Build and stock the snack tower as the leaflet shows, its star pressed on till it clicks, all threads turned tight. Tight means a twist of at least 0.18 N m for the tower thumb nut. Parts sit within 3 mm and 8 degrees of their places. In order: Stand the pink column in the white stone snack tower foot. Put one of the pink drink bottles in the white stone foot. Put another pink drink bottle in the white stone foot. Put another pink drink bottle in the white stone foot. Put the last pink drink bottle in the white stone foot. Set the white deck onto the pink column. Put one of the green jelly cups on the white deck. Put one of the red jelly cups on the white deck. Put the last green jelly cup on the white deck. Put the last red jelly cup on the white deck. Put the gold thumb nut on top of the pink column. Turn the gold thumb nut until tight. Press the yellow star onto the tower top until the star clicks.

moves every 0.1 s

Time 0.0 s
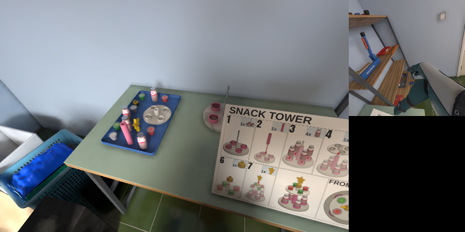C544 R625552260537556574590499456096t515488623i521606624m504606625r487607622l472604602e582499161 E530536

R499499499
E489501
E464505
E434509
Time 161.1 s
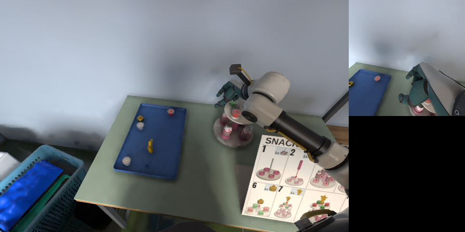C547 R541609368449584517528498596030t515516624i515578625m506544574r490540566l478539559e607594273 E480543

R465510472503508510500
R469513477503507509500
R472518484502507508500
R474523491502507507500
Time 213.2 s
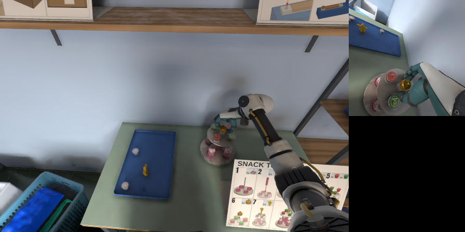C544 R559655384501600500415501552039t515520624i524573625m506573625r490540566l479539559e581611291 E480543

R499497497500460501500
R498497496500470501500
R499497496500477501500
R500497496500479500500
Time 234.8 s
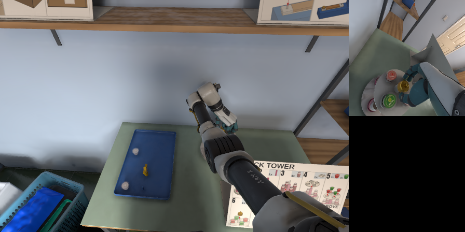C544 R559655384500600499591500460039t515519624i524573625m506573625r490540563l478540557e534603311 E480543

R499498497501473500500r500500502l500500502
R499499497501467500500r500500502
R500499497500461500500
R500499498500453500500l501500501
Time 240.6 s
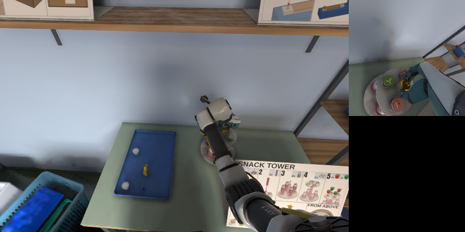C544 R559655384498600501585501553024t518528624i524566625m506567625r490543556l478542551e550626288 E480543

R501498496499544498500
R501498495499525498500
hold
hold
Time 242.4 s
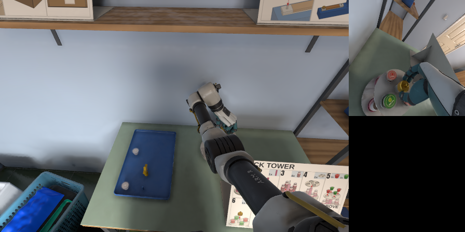C544 R560655384500600500591500458033t516521625i524568625m507570625r490543556l478542551e534603312 E480543

Rm500505500r500498506l501498505
Rr500499504l500498504
Rt500501500r500497504l501498504
R499498497500490500500r500498504l500499504
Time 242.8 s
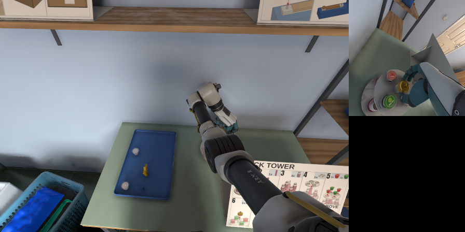C544 R560655384500600500591500459039t515519624i524573625m507574625r490540561l478539555e534603312 E480543

R499498497500477500500
R499499496501469500500
R499498497501465500500i499501500r500500502l501500502
R500499498500457500500
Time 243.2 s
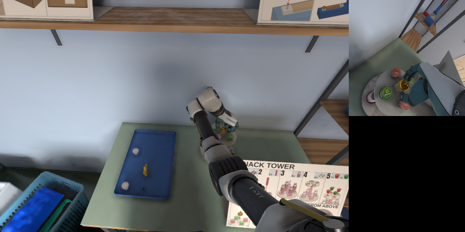C544 R559655384499600500600501505038t515520624i524573625m507574625r490539565l479539559e538615302 E480543

R500499498500450499500r500501501
R501499498501446499500r500501501
R500498498501446500500
R500498498500445500500
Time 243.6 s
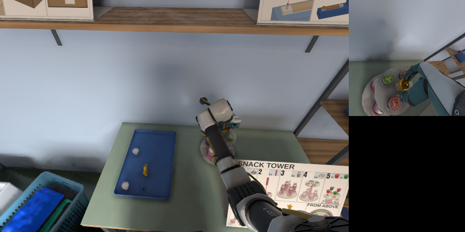C544 R559655384500600500567500574038t515520624i523574625m507574625r490540566l479539560e551626288 E480543

R500499498500444500500
R500499498500445501500
R500499498500446501500
R500498499500448501500
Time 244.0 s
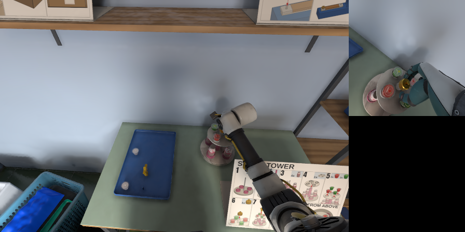C544 R559655384501600499493501600038t515520624i523574625m507574625r490540566l479539560e572624281 E480543

R500498499500450501500
R501498498500453502500
R501498498500455502500
R501497498500456501500
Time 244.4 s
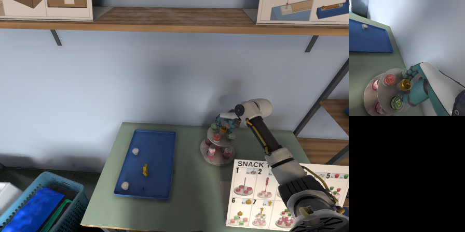C544 R559655384501600500431501572038t515520624i523574625m507574625r490540566l479539560e583614286 E480543

R501498498500456501500
R500498498500457501500
R499497497500464501500
R498497496500473500500
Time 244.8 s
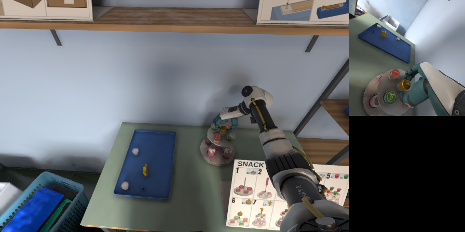C544 R559655384500600500403500525038t515520624i523574625m507574625r490540566l479539560e575607299 E480543

R500497495500479500500
R500497495500480500500
R499497496500480500500
R498498495499484500500
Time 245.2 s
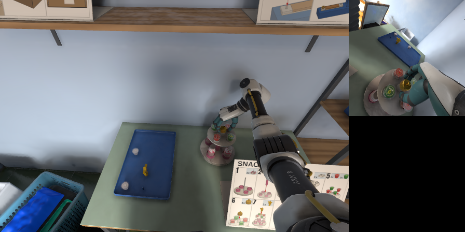C544 R559655384499600500400499495038t515520624i523574625m507574625r490540566l479539560e567599309 E480543

R497497494500492499500
R498497493500498499500
hold
R499496494
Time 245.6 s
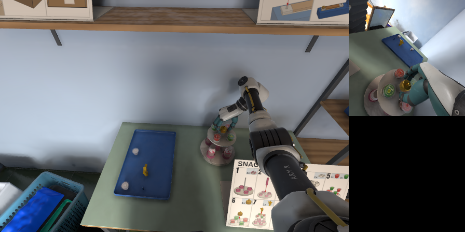C544 R559655384500600499400500491038t515520624i523574625m507574625r490540566l479539560e564596313 E480543

hold
Rt500504500i500495500m500495500
hold
Rt500504500m500495500
Rt500504500i500495500m499500500
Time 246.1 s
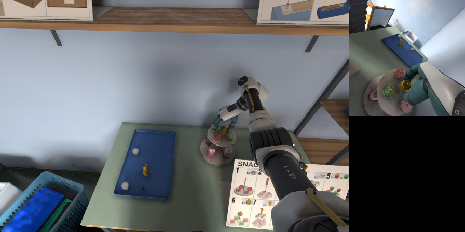C544 R559655384500600499400500491031t515524624i523569625m507570625r490540566l479539560e564596313 E480543

Rm500501500
Rt500503500i500495500
Rt500504500i500501500
Rt500502499i500498499m500498499
Rt500506499i500496499m500496499r500500498l500500499
Ri499494499m500495499r500500497l500500497
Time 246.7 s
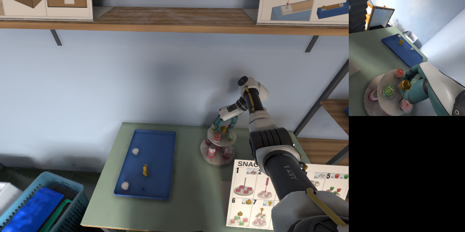C544 R559655384500600499400500491027t515527624i524568625m507571625r490540566l479539559e564596313 E480543

R499497494501504500500t501507499i499494499l501500497
R499498495501512500500t501508498m500495499r500500497
R500498495501518500500t501509497i499494498r500500497l501501497
R500498496501519500500
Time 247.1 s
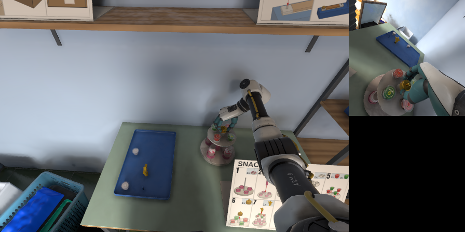C544 R559655384500600500400500505025t514528624i524566625m507570625r490540562l479539556e569602307 E480543

R500498497500520500500t502510497m499495498r500500497
R500498498500521500500t503512497i499493498m499493497r500500497l500500498
R501498498500529500500l500500498
R501498498501539499500m500494498r500501497l500500498
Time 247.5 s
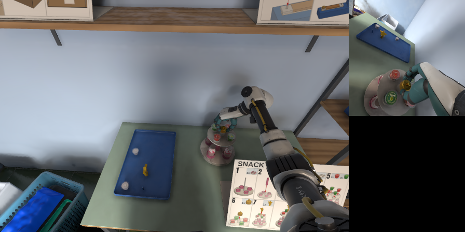C544 R559655384500600499407500538025t515528624i524566625m506569625r491540559l479540553e577608297 E480543

R500498498501536500500t501512497l500501498
R500497498501520501500
hold
R501498498t502510498r499501499l500501499
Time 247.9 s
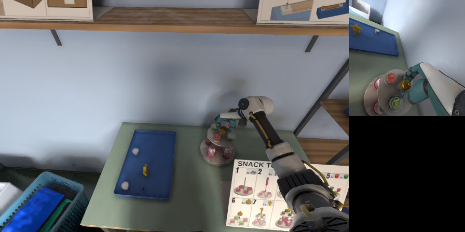C544 R559655384499600499424500565025t515528624i524566625m506569625r491541557l479541551e582612289 E480543

Rt502511497
R501498498500508499500r499502499
R501498498500526499500
R501498498500540499500
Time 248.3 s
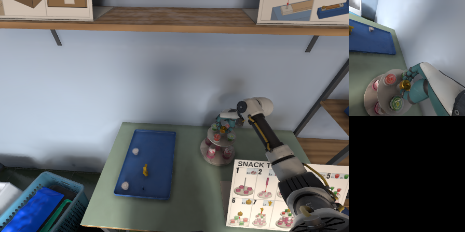C544 R559655384500600499436501577025t516528624i524567625m506569625r490543556l478542551e583614286 E480543

R501498498501546500500
R501498498501548500500
R501498498501535499500t500510497
R502498498500515499500t500508498m500495498
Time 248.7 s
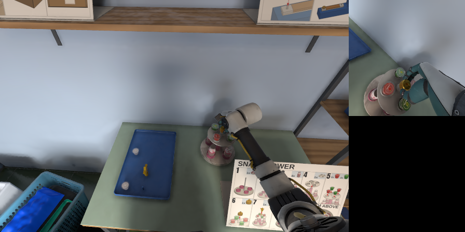C544 R559655384499600500491500600025t516529624i524567625m506570625r490543556l478542551e576622280 E480543

Rt500508498
Rt500510497
R502498497500501499500t500511497i498491498m500494498
R502498498500516499500
